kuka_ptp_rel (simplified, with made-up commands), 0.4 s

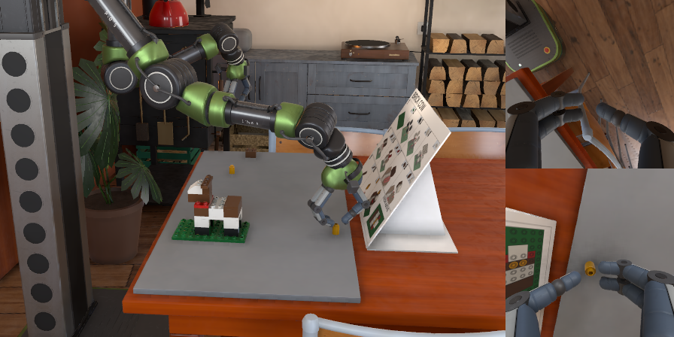R joints 16 33 53 25 -58 135, 684 -363 35, -6 -2 -100, -94 -34 6, 22, tips 0 -20 129, 12 19 130, -12 19 131. L joints 23 -11 124 -23 -79 -146, 389 397 120, 0 0 -100, 51 86 0, 16, tips 0 17 129, 12 -16 131, -12 -16 131. Torso joints 631. Base. Camera 602 -1667 610, -8 94 -33, 100 8 0

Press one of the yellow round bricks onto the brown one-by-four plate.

R: PTP_REL {A1 -0.01, A2 0.37, A3 -1.97, A4 0.47, A5 1.46, A6 -0.82}
L: GRIP(15.9)
